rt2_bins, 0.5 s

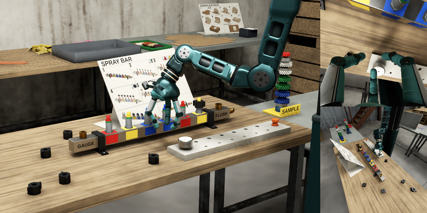R 424 158 100, 0 -1 -100, -53 -85 0, 47, tips 0 -32 152, 28 16 152, -28 16 152. Base. Camera -575 1468 647, 59 -76 -28, -79 -62 0

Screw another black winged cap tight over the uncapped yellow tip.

0 105 199 98 127 128 184 172 128 128 128 128 128 128 128 128 128 128 128 128
